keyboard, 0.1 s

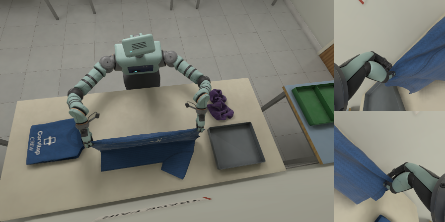R -366 963 212, 2 98 -17, 15 -17 -97, 0, tips 15 37 102, 18 51 106, 2 49 105. L 251 963 309, 3 98 -17, -15 18 97, 1, tips 14 -36 102, 18 -50 105, 4 -50 105. Base. Camera 1202, 6 92 40, 100 -6 0

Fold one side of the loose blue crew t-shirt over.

R> a2 f6 w7 x1 L> a1 f6 w7 x1
